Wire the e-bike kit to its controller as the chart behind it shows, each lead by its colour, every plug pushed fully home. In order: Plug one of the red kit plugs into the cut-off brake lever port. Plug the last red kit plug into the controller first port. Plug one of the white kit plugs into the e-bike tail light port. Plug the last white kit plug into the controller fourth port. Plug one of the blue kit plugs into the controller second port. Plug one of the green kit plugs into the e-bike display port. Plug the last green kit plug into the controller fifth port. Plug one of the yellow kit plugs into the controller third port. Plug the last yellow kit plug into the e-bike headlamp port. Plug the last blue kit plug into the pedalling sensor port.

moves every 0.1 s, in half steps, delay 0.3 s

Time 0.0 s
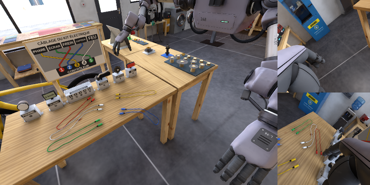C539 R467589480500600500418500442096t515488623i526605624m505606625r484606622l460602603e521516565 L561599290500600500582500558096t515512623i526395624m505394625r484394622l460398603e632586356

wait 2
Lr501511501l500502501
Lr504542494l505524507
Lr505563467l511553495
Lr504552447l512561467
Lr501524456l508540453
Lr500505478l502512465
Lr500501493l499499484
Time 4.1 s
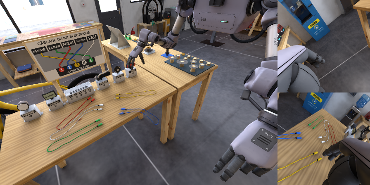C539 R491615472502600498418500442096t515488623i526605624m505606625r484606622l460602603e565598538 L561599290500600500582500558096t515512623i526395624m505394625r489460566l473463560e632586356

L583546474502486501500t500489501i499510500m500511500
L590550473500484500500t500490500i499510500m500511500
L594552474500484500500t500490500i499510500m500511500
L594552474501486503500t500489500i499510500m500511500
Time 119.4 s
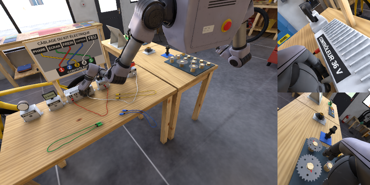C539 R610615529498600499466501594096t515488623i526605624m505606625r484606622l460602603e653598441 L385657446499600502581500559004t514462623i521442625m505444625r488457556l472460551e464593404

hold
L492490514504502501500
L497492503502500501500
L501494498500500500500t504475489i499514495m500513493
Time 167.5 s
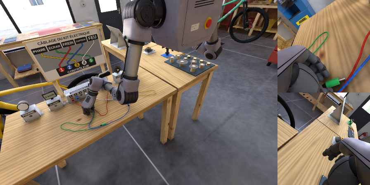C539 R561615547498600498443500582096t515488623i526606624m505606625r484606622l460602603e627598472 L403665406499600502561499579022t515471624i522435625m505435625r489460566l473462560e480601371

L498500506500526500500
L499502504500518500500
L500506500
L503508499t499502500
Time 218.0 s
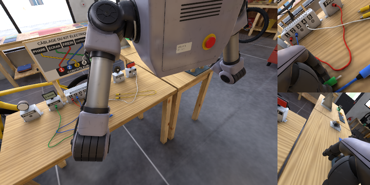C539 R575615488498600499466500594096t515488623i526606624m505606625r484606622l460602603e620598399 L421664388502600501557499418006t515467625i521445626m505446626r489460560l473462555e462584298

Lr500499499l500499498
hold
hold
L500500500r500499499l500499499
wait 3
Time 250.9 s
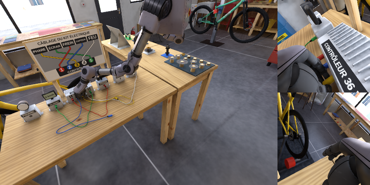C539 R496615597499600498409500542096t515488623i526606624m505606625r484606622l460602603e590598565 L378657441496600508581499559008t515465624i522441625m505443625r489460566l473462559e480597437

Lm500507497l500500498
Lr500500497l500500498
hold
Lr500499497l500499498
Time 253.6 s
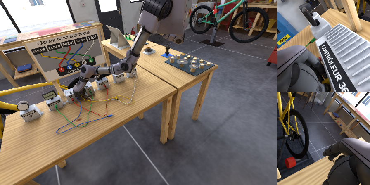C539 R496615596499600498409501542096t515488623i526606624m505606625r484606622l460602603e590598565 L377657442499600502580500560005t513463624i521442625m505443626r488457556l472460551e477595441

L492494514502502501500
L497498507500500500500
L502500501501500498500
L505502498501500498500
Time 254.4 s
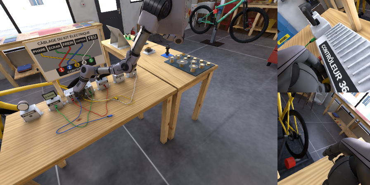C539 R496615597499600498409500542096t515488623i526606624m505606625r484606622l460602603e590598565 L378657442500600502580499560005t514462624i522441625m505443626r488457556l472460551e477596440

Lt501487495i499507497m500508496
Lt500496499i500502499m500503499
Lt500500499i500500499m500499500
Lt500501500i500499500
hold
Li500499500m500499500
Lt500502500i500497500m500497500
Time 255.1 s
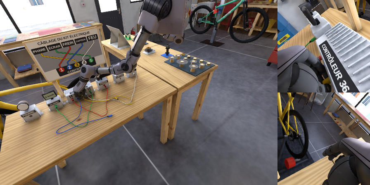C539 R496615597499600498409500542096t515488623i526606624m505606625r484606622l460602603e590598565 L378657442500600502580499560008t514464624i522440625m505442626r488457556l472460551e478596440

Lt500507500i501494500m500493499r500501503l500501502
Lt500508500r500501505l501502505
Lt501505501i500497501r500501505l501503506
Li500500501r500501506l500502505
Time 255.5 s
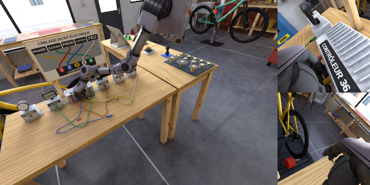C539 R496615597499600498409500542096t515488623i526606624m505606625r484606622l460602603e590598565 L378657441500600502580499560012t514465624i522437625m505440626r488457556l472460551e478596440

Lm500497501r500501505l500500504
L501498498r500501504
L514480492500498500500t500501500
L530462484500492500500m500498501r500501501l500500501
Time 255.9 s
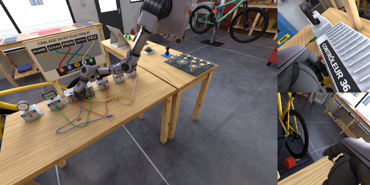C539 R496615597499600498409500542096t515488623i526606624m505606625r484606622l460602603e590598565 L378657441500600502580499560021t515471625i522433626m505436624r489459562l473463557e478596440

L560462472500482500500m500500501
L587472463500474500500m500501500r500500501
L602482458500470500500
L604486459501468498500
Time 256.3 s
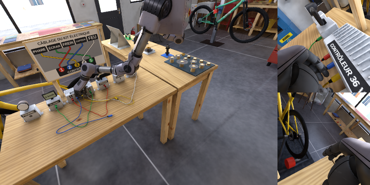C539 R496615597499600498409500542096t515488623i526606624m505606625r484606622l460602603e590598565 L383651439499600502577499563023t515472625i522434626m505433626r489460565l473462559e481598437

L603488460501468498500
L606488459499466497500
L608488458499466497500
L601488460500468500500
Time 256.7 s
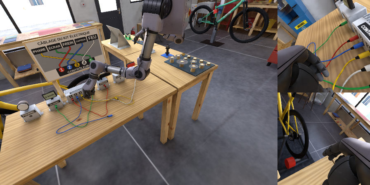C539 R496615597499600498409500542096t515488623i526606624m505606625r484606622l460602603e590598565 L405647430498600502561499579023t515472625i522434626m505434626r489460566l473462560e498604429

L584490466500474500500
L563494475499480497500
L533496487499488497500
L510500497
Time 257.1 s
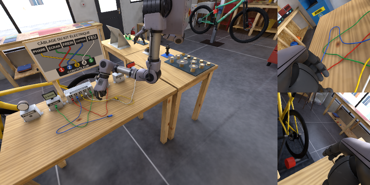C539 R496615597499600498409500542096t515488623i526606624m505606625r484606622l460602603e590598565 L427644421497600502541499591023t515472625i522434626m505434626r489460566l473462560e515606421

hold
hold
hold
hold
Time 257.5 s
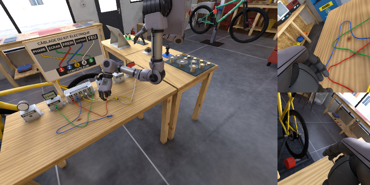C539 R496615597499600498409500542096t515488623i526606624m505606625r484606622l460602603e590598565 L433644419498600501534499594023t515472625i522434626m505434626r489460566l473462560e521606418

B495499496
B484499483
B469499465
B456498450
B448498443
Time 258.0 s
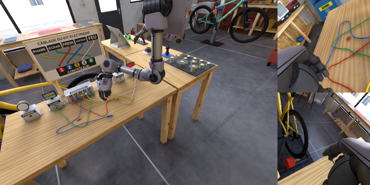C539 R498615597499600498410500543096t515488623i526606624m505606625r484606622l460602603e591598565 L434643420498600501535499594023t515472625i522434626m505434626r489460566l473462560e521606418

B448498443
B454499450
L496498499 B466499462
B481499478
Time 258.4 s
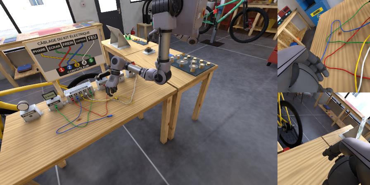C539 R536615596499600498417500556096t515488623i526606624m505606625r484606622l460602603e619598552 L445644430499600501549499587023t515472625i522434626m505434626r489460566l473462560e529606416

hold
hold
hold
hold
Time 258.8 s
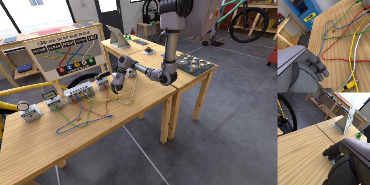C539 R559615591499600498423500564096t515488623i526606624m505606625r484606622l460602603e641598537 L453644435499600501557500582023t515472625i522434626m505434626r489460566l473462560e536606413

hold
hold
L490524505505502498500
L482550508509502493500
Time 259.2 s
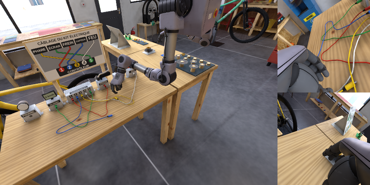C539 R558615592499600498423500564096t515488623i526606624m505606625r484606622l460602603e640598537 L451644436499600502557499582023t515472625i522434626m505434626r489460566l473462560e536606413

L477564510512502492500
L477568510511502494500
L487560506506502496500
L497544503
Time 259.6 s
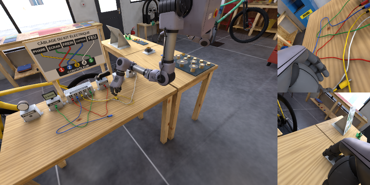C539 R558615592499600498423500564096t515488623i526606624m505606625r484606622l460602603e641598537 L449651437502600506558494581023t515472625i522434626m505434626r489460566l473462560e534606413

L505524508
L510508513
L511500515
L511502515
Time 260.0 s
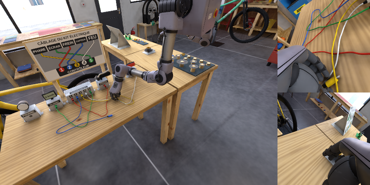C539 R558615592499600498423500564096t515488623i526606624m505606625r484606622l460602603e641598537 L447662439505599510558489580023t515472625i522434626m505434626r489460566l473462560e531606414

L507504509
L501508503
L496506494499500502500i500501499
L493502491496500505500
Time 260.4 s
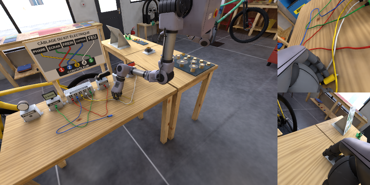C539 R558615592499600498423500564096t515488623i526606624m505606625r484606622l460602603e641598537 L449663442505599510559489580023t515472625i522434626m505434625r489460566l473462560e533606417

L497502492491500507500
L500504500488500508500
L503506503492500505500
L502508501
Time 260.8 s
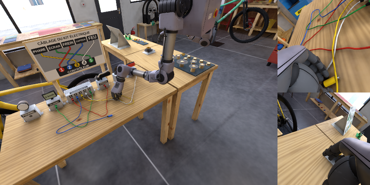C539 R558615592499600498423500564096t515488623i526606624m505606625r484606622l460602603e641598537 L448664440502600507559493581022t515472625i522435625m505434625r489460566l473462560e533606417

hold
hold
Lt500499500
hold
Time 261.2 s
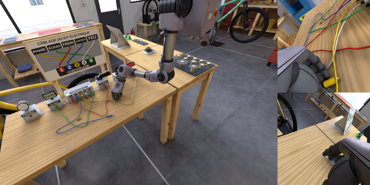C539 R558615592499600498423500564096t515488623i526606624m505606625r484606622l460602603e641598537 L448665440499600502559499581022t515472625i522435625m505435625r489460566l473462560e535607420

Lt500497500m500501501
L502506501503500497500t500494500i500504501m500504501
Lm500504500
Lt500494500i500504500m500505500
L505506504t500495500i499506500m500505500
Lt500495500i499507500m500503500
Lt500494500i499506500m500501500
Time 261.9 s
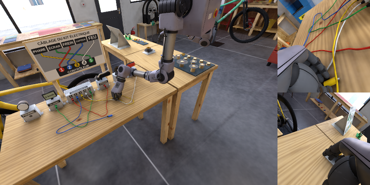C539 R558615592499600498423500564096t515488623i526606624m505606625r484606622l460602603e641598537 L448664440500600503559498581015t515467625i522437626m505437625r489460566l473462560e534606419

Lt500495499i500504499m500504499
Lt501490497i499507497m500507498r500500498l500500498
Lt501485495i499510496m500510497r500500497
L504508501l500500497
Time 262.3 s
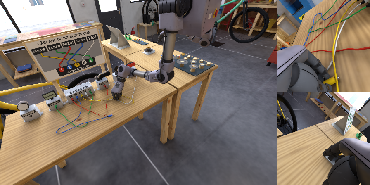C539 R558615592499600498423500564096t515488623i526606624m505606625r484606622l460602603e641598537 L448664440500600503559498581009t515464625i521441627m505438626r489460566l473462560e534607419

Lr500500497
Lr500500497l500500498
Ll500500498
Lr500500497l500500498
hold
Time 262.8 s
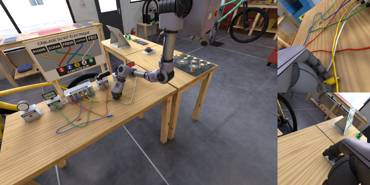C539 R558615592499600498423500564096t515488623i526606624m505606625r484606622l460602603e641598537 L448664440500600503559498581006t514463625i521442626m505441625r489460562l473462556e534606419

Lr500499497l500499498
hold
L503502503
L504498501500500500500r500499498l500499498
L515498499
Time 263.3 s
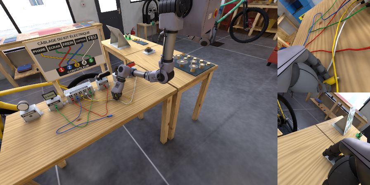C539 R558615592499600498423500564096t515488623i526606624m505606625r484606622l460602603e641598537 L448664440500600503559498581006t514463625i521442626m505441625r489459559l473462554e534606419

L526498495
L519502495
hold
L499502502
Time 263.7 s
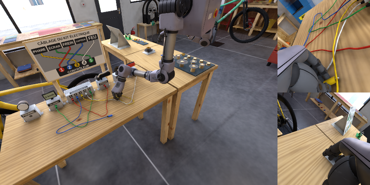C539 R558615592499600498423500564096t515488623i526606624m505606625r484606622l460602603e641598537 L449664440500600503559498581006t514463625i521442626m505442626r488458556l472461552e535607419

hold
hold
Lt502489497i499507498m500505498r500499500l500499500
Lt501496499i500502499m500502499
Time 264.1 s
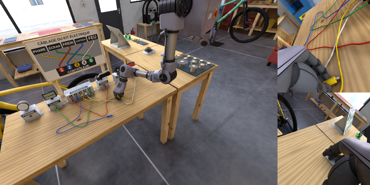C539 R558615592499600498423500564096t515488623i526606624m505606625r484606622l460602603e641598537 L451664440500600503559498581006t514463625i521442626m505442626r488458556l472461551e538607418

Lt500501500i500499500m500499500r500501500l500501500
Lr500501500l500501500
Lt500501500i500499500m500499500
Li500499500m500499500
Lt500503500i500497500m500497500
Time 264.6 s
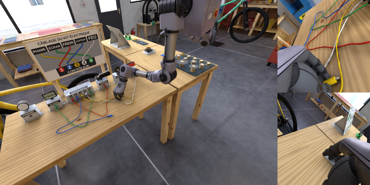C539 R558615592499600498423500564096t515488623i526606624m505606625r484606622l460602603e641598537 L452664440500600503559498581009t514465625i522441626m505440626r488458556l472461551e538607418

Lt500506499i500495499m500494499r500501503l500501502
Lt501504499m500496499r500501505l500501505
Lt501502499i500498499m500498500r500500507l500502505
Lt501499500i500501500m500502500r500501506l500501505
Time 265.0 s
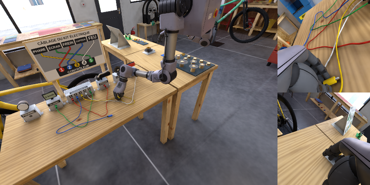C539 R558615592499600498423500564096t515488623i526606624m505606625r484606622l460602603e641598537 L452664440500600503559498581013t514466625i522439626m505438626r488458556l473461551e538607418

L500502500t500499500i500502500r500501505l500500504
L503504499m500503500
Li500501500
Lt500496499m500501500
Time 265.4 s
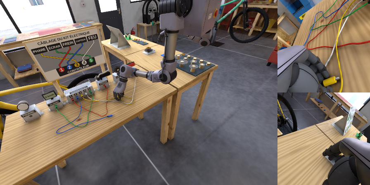C539 R558615592499600498423500564096t515488623i526606624m505606625r484606622l460602603e641598537 L452665440500600503559498581018t515469624i522436625m505436625r489460564l473463557e538607418

L502504501t501492498i500503499m500502499r500499498l500500498
Lt501489497i500504499m500504498r500500497
Lt500503501i500500501m500500501r500500501l500500501
Li500499501m500499501l500500502
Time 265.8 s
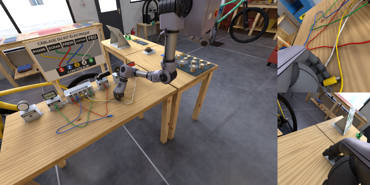C539 R558615592499600498423500564096t515488623i526606624m505606625r484606622l460602603e641598537 L452665440500600503559498581014t515467624i522438625m505438625r489460566l473462559e538607418

Lt500503501
Lt500495498i500502499m500502499r500500499l500500499
Lt501489497i500504499m500504499r500500497l500500497
Lt501489496i500505498m500505498
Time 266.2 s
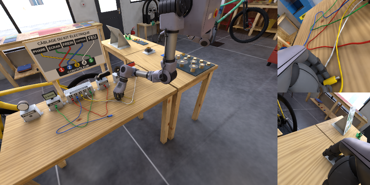C539 R558615592499600498423500564096t515488623i526606624m505606625r484606622l460602603e641598537 L452665440500600503559498581013t515467624i522439625m505439625r489460566l473462560e538607418

L502502501t501492498r500500497l500500497
Lr500500497
Lt500493498l500500498
Lr500500497l500500498
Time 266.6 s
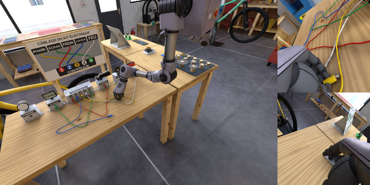C539 R558615592499600498423500564096t515488623i526606624m505606625r484606622l460602603e641598537 L452665440500600503559498581007t516462623i522439625m505440625r489460563l473462557e538607418

Ll500500498
Lr500499497l500499498
L500504500
hold
L502502501r500499498l500499498
